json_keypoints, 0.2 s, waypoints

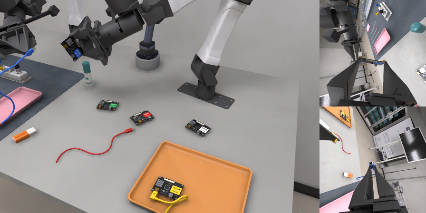R 453 -50 225, 60 75 -27, 36 4 93, 10. L 321 -4 209, 59 -69 -42, -27 32 -91, 64. Camera 781 602 531, -65 -45 -61, -57 82 0
{"right": {"points": [380.7, -140.0, 257.4, 447.9, -50.6, 211.4, 458.6, -49.4, 238.9]}, "left": {"points": [249.6, 78.0, 259.7, 309.4, 9.4, 171.0, 332.2, -17.8, 246.9]}}

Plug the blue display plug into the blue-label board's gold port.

{"right": {"points": [374.4, -141.0, 265.0, 445.9, -50.9, 229.5, 452.8, -51.2, 248.3]}, "left": {"points": [273.4, 84.0, 270.9, 329.7, -3.0, 200.0, 353.0, -13.1, 269.3]}}
